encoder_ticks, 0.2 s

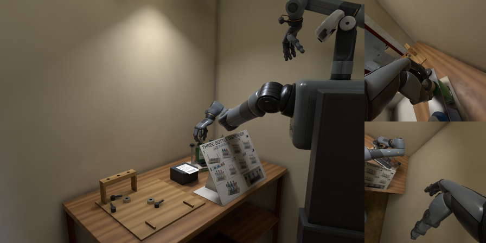R joints 143 30 -81 62 -69 104 -149, 387 117 690, -7 -39 -92, 89 39 -23, 96, tips 17 -13 122, 29 106 123, 6 107 125, -18 107 121. L joints 38 45 -15 49 18 -113 125, 521 604 186, -1 0 -100, 76 -65 -1, 31, tips 17 -23 124, 26 -71 125, 6 -68 125, -13 -40 66. Torso joints 791. Base. Camera -967 268 653, 93 29 -23, 29 -96 -1
3675,2394,1130,2759,1264,3236,356,96,17,-13,122,29,106,123,6,107,125,-18,107,121,2484,2557,1882,2608,2252,766,3475,31,17,-23,124,26,-71,125,6,-68,125,-13,-40,66,791,0,0,2048

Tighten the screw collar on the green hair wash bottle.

3675,2395,1130,2759,1264,3235,355,96,17,-13,122,29,106,124,6,107,125,-18,107,121,2485,2556,1882,2607,2253,766,3475,15,17,-28,122,25,-67,124,6,-66,124,-13,-40,66,791,0,0,2048
